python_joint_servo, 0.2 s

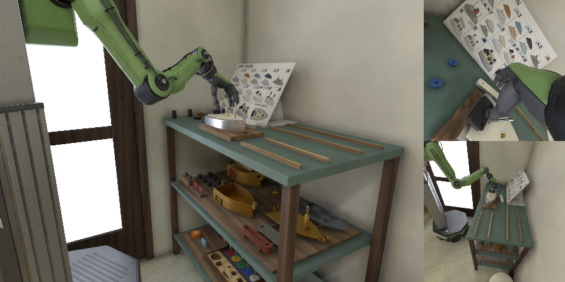R joints 17 23 98 -80 16, 555 -354 895, -2 -21 -98, 94 -33 5, 66, tips 10 8 124, 21 89 126, 4 88 125, -12 89 122. Torso joints 737. Base. Camera -476 -890 1050, 84 48 -26, 50 -87 -1
arm.servo_j([0.292, 0.394, 1.716, -1.400, 0.277])
arm.gripper.move(0.066)
arm.move_thumb(0.010, 0.008, 0.124)
arm.move_index(0.021, 0.089, 0.126)
arm.move_middle(0.004, 0.088, 0.125)
arm.move_ring(-0.012, 0.089, 0.122)
torso.move(0.737)
base.move(0.000, 0.000, 0.000)

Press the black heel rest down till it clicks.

arm.servo_j([0.250, 0.411, 1.691, -1.325, 0.302])
arm.gripper.move(0.072)
arm.move_thumb(0.022, 0.002, 0.125)
arm.move_index(0.022, 0.088, 0.126)
torso.move(0.735)
